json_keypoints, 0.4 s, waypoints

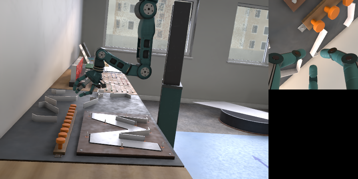R 388 138 111, 60 34 -72, 56 46 68, 36, tips 0 -27 153, 22 13 152, -23 13 152. Base. Camera -44 1504 422, 9 -98 -19, -99 -11 11
{"arm": {"points": [315.5, 97.6, 198.1, 371.9, 125.2, 92.1, 403.3, 151.0, 130.1], "thumb": [0.0, -26.5, 152.7], "index": [22.4, 12.9, 152.3], "middle": [-22.5, 13.0, 152.5]}, "base": [0.0, 0.0, 0.000]}

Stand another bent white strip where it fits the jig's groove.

{"arm": {"points": [446.1, 25.4, 200.7, 493.7, 30.9, 87.2, 522.4, 69.9, 114.8], "thumb": [0.0, -26.6, 152.7], "index": [22.3, 13.3, 152.3], "middle": [-22.5, 13.3, 152.4]}}
